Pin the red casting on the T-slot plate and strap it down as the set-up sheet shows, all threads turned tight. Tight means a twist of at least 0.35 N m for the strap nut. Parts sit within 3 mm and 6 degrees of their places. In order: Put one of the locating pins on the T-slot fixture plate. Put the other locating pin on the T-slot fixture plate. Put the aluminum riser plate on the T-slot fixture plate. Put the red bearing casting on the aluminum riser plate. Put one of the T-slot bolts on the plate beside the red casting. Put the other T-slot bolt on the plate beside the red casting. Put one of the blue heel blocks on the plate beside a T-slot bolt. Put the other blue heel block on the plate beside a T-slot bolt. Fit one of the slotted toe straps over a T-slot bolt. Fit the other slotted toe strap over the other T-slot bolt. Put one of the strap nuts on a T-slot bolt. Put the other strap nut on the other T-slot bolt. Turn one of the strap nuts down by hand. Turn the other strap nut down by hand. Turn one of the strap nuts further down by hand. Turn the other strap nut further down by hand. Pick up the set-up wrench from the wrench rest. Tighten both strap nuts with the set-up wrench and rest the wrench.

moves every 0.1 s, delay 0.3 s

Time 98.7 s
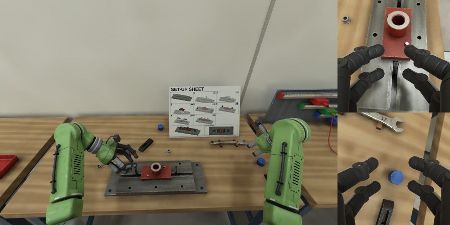C535 R606634362521584549585460533038t518473647i518527647m482527647r482473647e562615267 L460630350568572509513501401033t518525647i518476646m482476646r482524647e439608273

R501501498 L465488517503470509500
L463487519504469507500
L462487519505469504500
L462487519506469501500
L460486520507469499500
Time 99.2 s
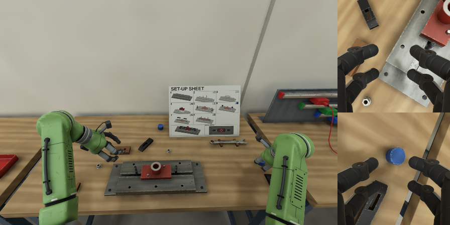C535 R609640357524585547578454542038t518473647i518527647m482527647r482473647e562617264 L439622361535583542565511424039t518528646i518472646m482472646r482527646e439610272

L459486520508470496500
L459485521508470493500
L459486522508471490500
L463488519507475490500
L471491514505482492500
